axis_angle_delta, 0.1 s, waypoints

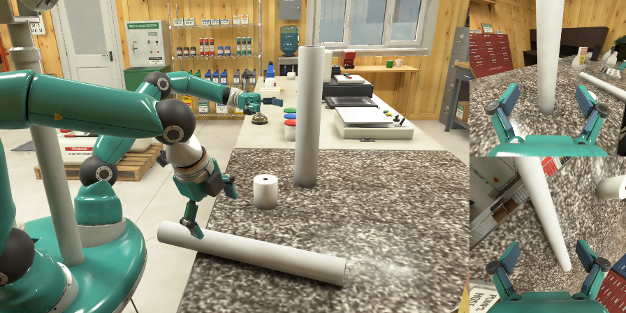R 468 -110 134, 19 35 -92, 52 75 40, 96. L 567 439 228, 72 -70 0, -70 -72 0, 96. Camera 584 -705 491, -12 93 -36, 99 11 -3

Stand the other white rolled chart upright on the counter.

right position: 1.3 1.8 -1.5; rotation: -0.77 -0.41 0.50 12.8
left position: 0.0 0.0 0.0; rotation: 0.55 0.76 -0.35 0.5
